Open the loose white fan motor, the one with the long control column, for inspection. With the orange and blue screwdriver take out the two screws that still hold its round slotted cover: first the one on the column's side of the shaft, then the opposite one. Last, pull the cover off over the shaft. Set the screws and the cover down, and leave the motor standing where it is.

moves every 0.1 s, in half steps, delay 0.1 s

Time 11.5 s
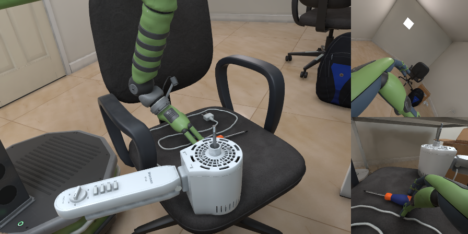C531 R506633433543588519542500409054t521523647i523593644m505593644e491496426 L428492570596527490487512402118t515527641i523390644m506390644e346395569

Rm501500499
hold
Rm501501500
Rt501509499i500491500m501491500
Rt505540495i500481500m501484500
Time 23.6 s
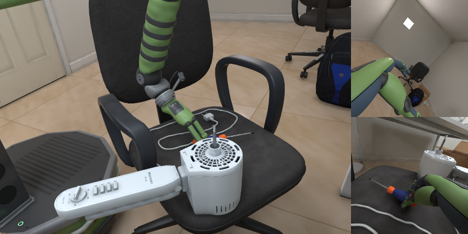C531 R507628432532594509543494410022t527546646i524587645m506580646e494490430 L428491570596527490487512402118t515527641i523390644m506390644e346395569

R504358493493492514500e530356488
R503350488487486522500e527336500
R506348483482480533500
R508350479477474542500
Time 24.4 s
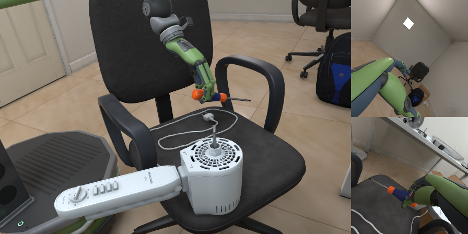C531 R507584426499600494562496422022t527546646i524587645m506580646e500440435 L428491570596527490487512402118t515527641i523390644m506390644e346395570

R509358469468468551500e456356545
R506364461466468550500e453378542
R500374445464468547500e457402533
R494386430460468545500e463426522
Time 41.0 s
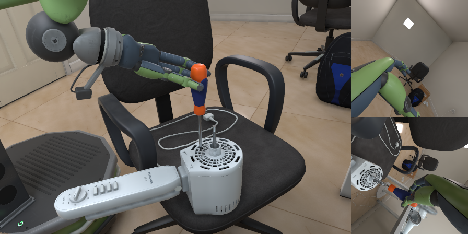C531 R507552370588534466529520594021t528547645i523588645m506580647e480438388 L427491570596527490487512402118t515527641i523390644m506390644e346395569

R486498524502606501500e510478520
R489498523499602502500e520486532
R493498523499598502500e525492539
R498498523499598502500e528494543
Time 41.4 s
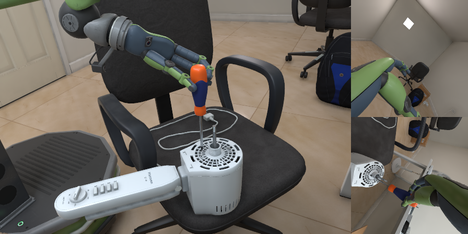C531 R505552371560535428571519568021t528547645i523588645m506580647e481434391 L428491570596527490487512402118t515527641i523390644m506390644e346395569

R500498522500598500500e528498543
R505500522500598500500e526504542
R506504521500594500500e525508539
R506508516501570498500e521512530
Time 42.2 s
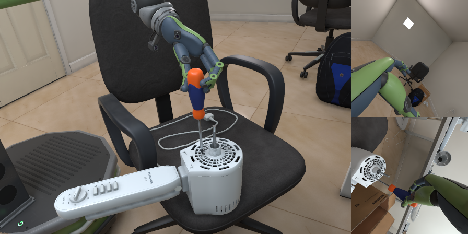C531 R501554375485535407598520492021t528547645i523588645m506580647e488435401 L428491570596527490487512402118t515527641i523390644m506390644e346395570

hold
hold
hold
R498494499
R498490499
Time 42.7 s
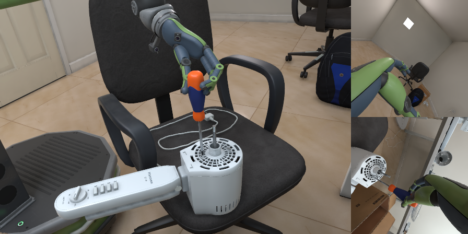C531 R501555375485535407598520492021t528547645i523588645m506580647e488436401 L428491570596527490487512402118t515527641i523390644m506390644e346395570

R501488498496504503500
R503490499495506506500
R503496499495504506500
R501500498
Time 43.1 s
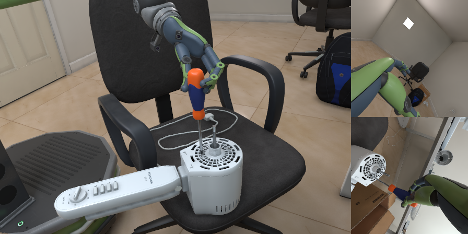C531 R501553375483533407597522490021t528547645i523588645m506580647e488435401 L428491570596527490487512402118t515527641i523390644m506390644e346395570

R498500499499498502500
R498500499
hold
hold
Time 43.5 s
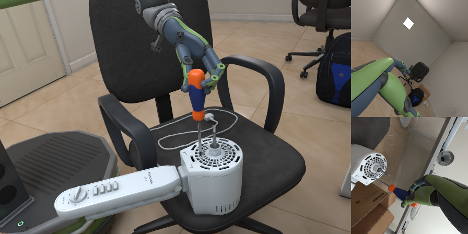C531 R502553374483532407597523490021t528547645i523588645m506580647e488436402 L428491570596527490487512402118t515527641i523390644m506390644e346395570

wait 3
R498500499
R498504499
hold
R498498499
hold
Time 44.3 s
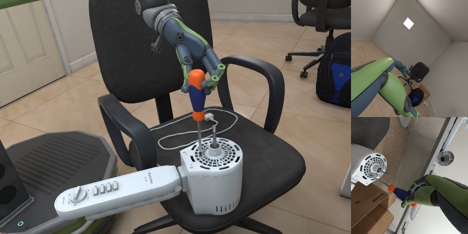C531 R502554374483532407597523490021t527547645i523587645m506580647e489436402 L427491570596527490487512402118t515527641i523390644m506390644e346395570

hold
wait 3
R497494501500498500500
R497490501
hold
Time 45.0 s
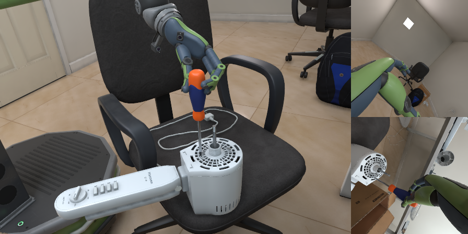C531 R502554374483532407597523490021t528547645i523588645m506580647e488436402 L428491570596527490487512402118t515527641i523390644m506390644e346395570

R496496498502498501500
R496502498
R496504498
R498506499500496500500
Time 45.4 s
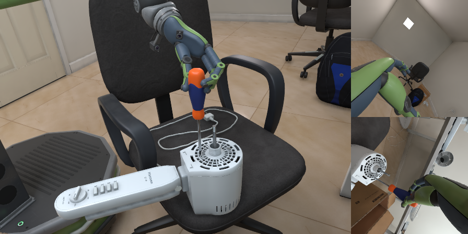C531 R502553374484533407597524492021t528547645i523588645m506580647e488435402 L428491570596527490487512402118t515527641i523390644m506390644e346395570

R498506499501494498500
R496506498501488498500
R493508496500482500500
R491510496500476500500
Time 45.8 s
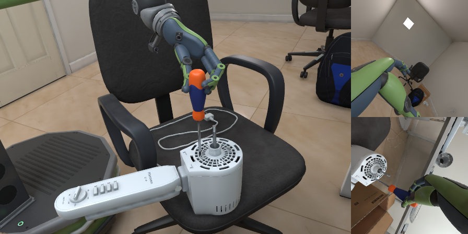C531 R502554374487533406597523494021t527547645i523587645m506580647e488436402 L427491570596527490487512402118t515527641i523390644m506390644e346395570

R491514496502470501500
R489516495502466501500e494516484
R490518493501458503500e494518481
R487516489501446503500e488520474
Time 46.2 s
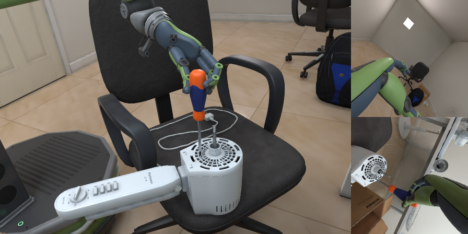C531 R502554373501532405597522508021t526547645i522587645m505580647e488437401 L427492570596527490487512402118t515527641i523390644m506390644e346395570

R487516485500432504500e487514471
R488514483500424504500e483516467
R488514483502418505500e481516466
R491514482502418505500e481514466
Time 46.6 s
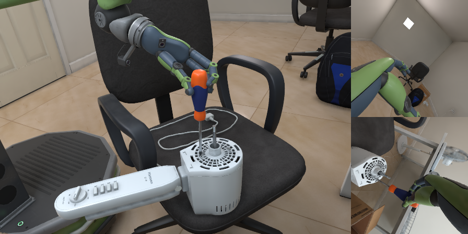C531 R503554371531531410590521538021t525547645i522587645m505580647e486438397 L427492570596527490487512402118t515527641i523390644m506390644e346395570

R492514480501416507500e482514469
R495514482499416506500
R495514482497414505500
R499514484497414505500
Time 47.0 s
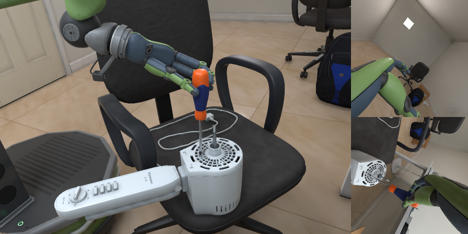C531 R505554370566531432565521573021t525547645i522588645m505580647e483440392 L427491570596527490487512402118t515527641i523390644m506390644e346395570

R502514483497414505500
R503514484497414505500
R503514484496414507500
R507514486496414505500
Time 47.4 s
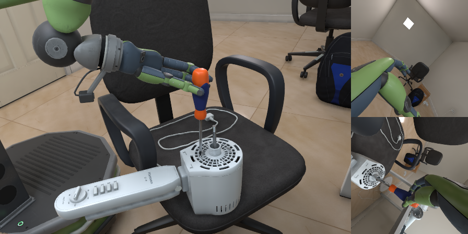C531 R508554369589531468527521594021t525547645i522588645m505580647e481443388 L427491570596527490487512402118t515527641i523390644m506390644e346395570

R508514488496416505500
R512514490494416504500
R511514492494420504500e497550492
R507514495495440502500e494538490
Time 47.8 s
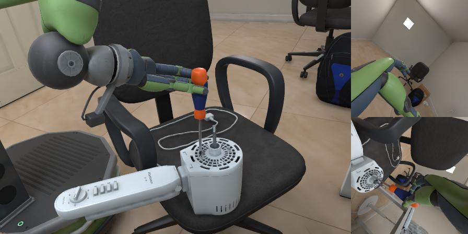C531 R510554369595531510483521596021t525547645i521588645m505580647e481450387 L427491570596527490487512402118t515527641i523390644m506390644e346395570

R502516496495464502500e494526490
hold
hold
hold
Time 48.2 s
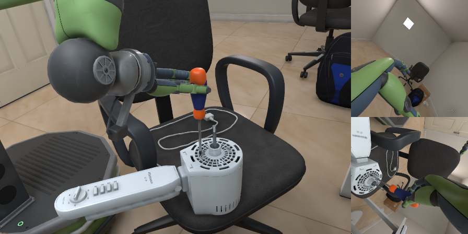C531 R511554370589532533460521589021t525547645i521588645m505580647e480453386 L427491570596527490487512402118t515527641i523390644m506390644e346395569

hold
R496510500496502500500
R495506502496506500500
R494500504496510500500
R493496505496512500500
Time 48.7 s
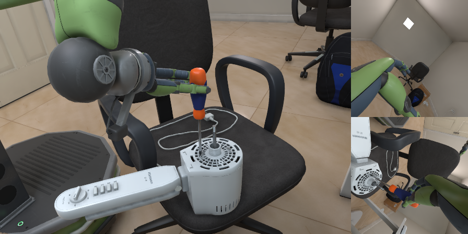C531 R511554370589532532461521589021t526547645i521588645m505580647e480453386 L427491570596527490487512402118t515527641i523390644m506390644e346395569

R496488505496510500500
R496482503496512500500
R491482505498532499500
R488484507498560499500
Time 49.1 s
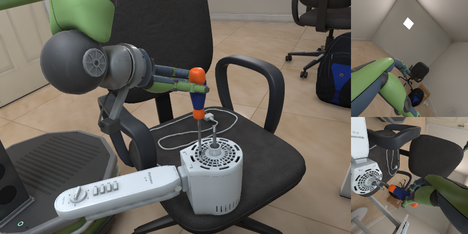C531 R511553370591533525466523591021t528548645i523588645m506580647e480449386 L428491569596527490487512402118t515527641i523390644m506390644e346395569

R480490513500588500500
R479494516500608500500
R478496518500614500500
R479498521500614500500e499458511
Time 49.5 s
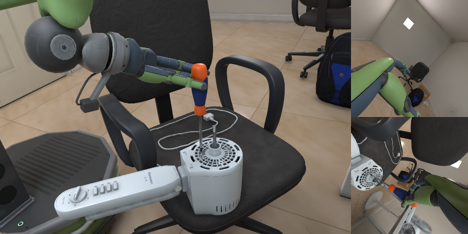C531 R509551370594532487505523597021t528548645i523587645m506580647e480441388 L427491570596527490487512402118t515527641i523390644m506390644e346395569

R482500523502610501500e506468516
R485500522502604501500e512478521
R489500522501600503500e518486531
R492498521499598502500
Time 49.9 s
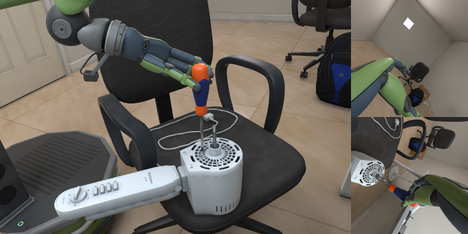C531 R506551370570532436560523577021t528547645i523587645m506580647e481435390 L428491570596527490487512402118t515527641i523390644m506390644e346395569

R497496521500598500500
R498498521500598500500e530496548
R503500521500598500500e527502544
R506504521500594500500e523508536
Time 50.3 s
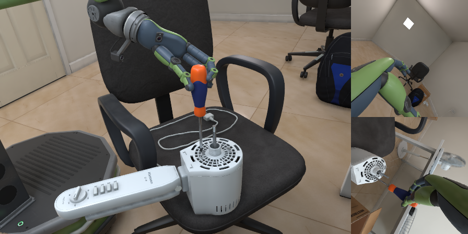C531 R503551371527532409591523535021t528547645i523587645m506580647e485433397 L428491570596527490487512402118t515527641i523390644m506390644e346395569

R505508518501572498500
R503510512
R500510504
R498508499
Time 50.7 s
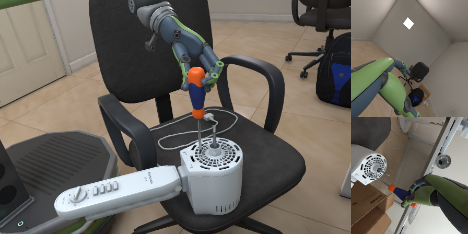C531 R502552374489532406597524497021t528547645i523587645m506580647e488435401 L428491570596527490487512402118t515527641i523390644m506390644e346395569

hold
R498502499
hold
hold
R498496499
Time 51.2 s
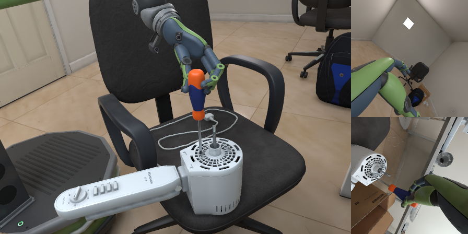C531 R502554374485532407597523493021t528547645i523587645m506580647e488436402 L427491570596527490487512402118t515527641i523390644m506390644e346395569

R498492499
R497490501499500502500
R497492501496500503500
R497498501
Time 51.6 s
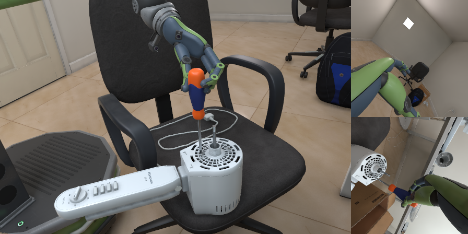C531 R501553375485532407597523493021t528548645i523587645m506580647e488435402 L428491570596527490487512402118t515527641i523390644m506390644e346395569

R500502500
R500506500
R497506501
hold
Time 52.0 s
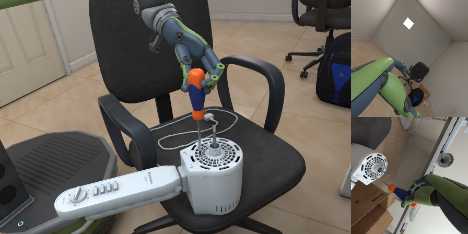C531 R502553375485531406597524492021t528547645i523587645m506580647e489436402 L428491570596527490487512402118t515527641i523390644m506390644e346395569

hold
hold
R498498499
R498494499
hold
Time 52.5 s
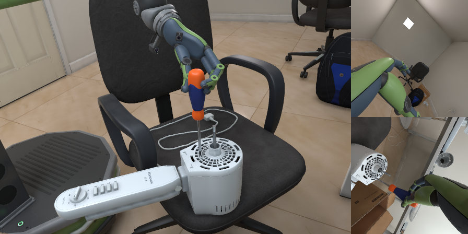C531 R502554375485531406597524492021t528547645i523587645m506580647e489436403 L428491570596527490487512402118t515527641i523390644m506390644e346395569

hold
R496498498
R496502498
R496504498500498500500
R496506498500496500500
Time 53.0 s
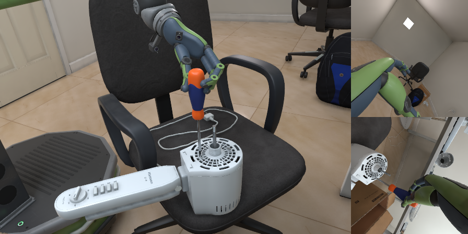C531 R501553375485531406597524492021t528547645i523587645m506580647e489436403 L428491570596527490487512402118t515527641i523390644m506390644e346395569

R496506500500488500500
R494510499500482500500e498514490
R492512498500476500500
R488514497502470501500
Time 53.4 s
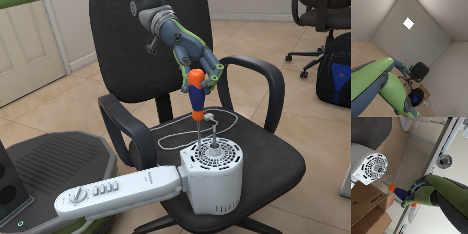C531 R502554374490531405597524497021t527547645i523587645m506580647e489437402 L427491570596527490487512402118t515527641i523390644m506390644e346395569

R489516495501464503500
R487518494501458503500
R487518489500446504500e491518478
R487516485502434505500e484518470
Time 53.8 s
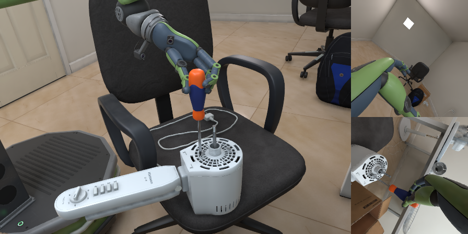C531 R502554373507530405597522514021t525547645i522587645m505580647e488438401 L427492570596527490487512402118t515527641i523390644m506390644e346395570

R486516482502424505500
R487516480502418505500
R489514481501416507500
R490514480499416506500
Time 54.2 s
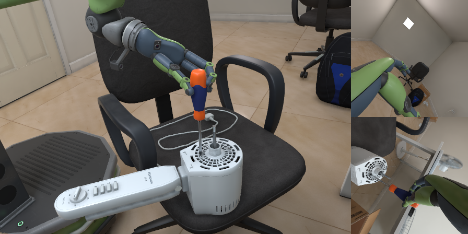C531 R503554371541529414585522548021t525547645i522588645m505580647e486440396 L427492570596527490487512402118t515527641i523390644m506390644e346395570

R493514479499416506500e485522472
R496514480499414506500e485522472
R498514481496414507500
R501514480496414507500
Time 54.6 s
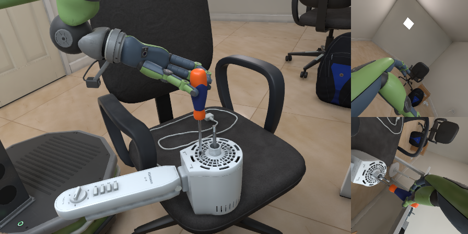C531 R505554369574529440557521580021t525548645i521588645m505580647e483442391 L427491570596527490487512402118t515527641i523390644m506390644e346395569

R503514481495414506500
R506516483496414505500
R508516484496414505500
R511516486496416505500
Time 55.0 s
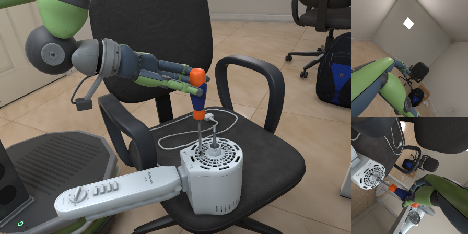C531 R507554369593529478516522596021t525548645i521588645m505580647e482446388 L427491570596527490487512402118t515527641i523390644m506390644e346395570

R512516488496416505500e487542480
R513516491494420504500e480536472
R508516493494440504500e481526475
hold
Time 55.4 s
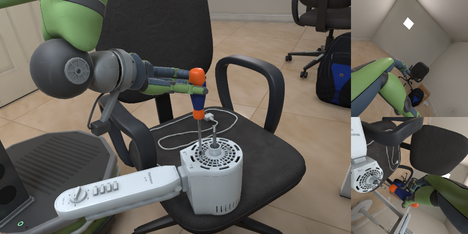C531 R510554369593529520473522594021t525548645i521588645m505579647e480452385 L427491570596527490487512402118t515527641i523390644m506390644e346395570

hold
hold
hold
hold
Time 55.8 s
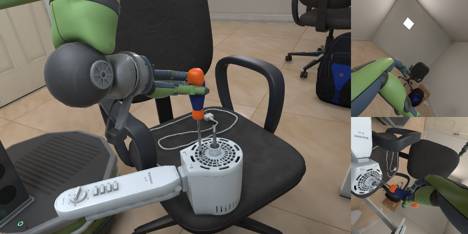C531 R510554369589530533459522589021t525548645i521588645m505579647e478454384 L427491570596527490487512402118t515527641i523390644m506390644e346395569

R497510501494500499500
R498506504494506499500
R497500505494510499500
R496496507496514500500
R496488505
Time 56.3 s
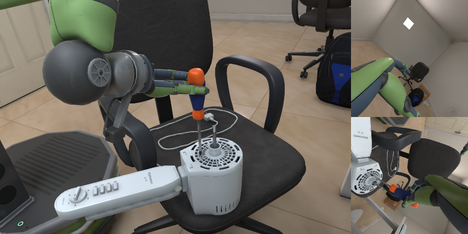C531 R511554370590530531462522590021t526548645i521588645m505579647e479452384 L427491570596527490487512402118t515527641i523390644m506390644e346395569

R496482505496510500500
R491482505498530499500
R487484509498560499500
R480490513501590498500
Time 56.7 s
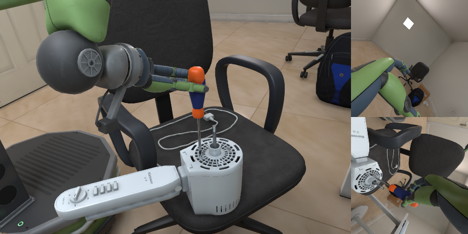C531 R510553370592531523469524592021t528548645i523588645m506579647e479448385 L428491569596527490487512402118t515527641i523390644m506390644e346395569

R479494516500608500500
R479498521500614500500
R480500523500614500500e500460509
R481500524502610501500e502472510
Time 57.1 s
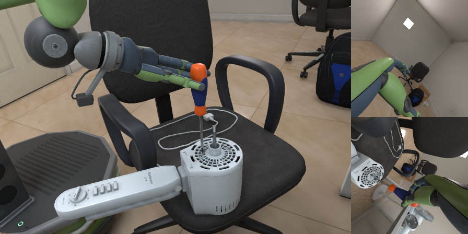C531 R509551369593530480513524596021t528548645i523588645m506579647e479439386 L427491570596527490487512402118t515527641i523390644m506390644e346395569

R485498522501604503500
R489498523501600503500
R493498523499598502500
R498498523500598500500e529500541
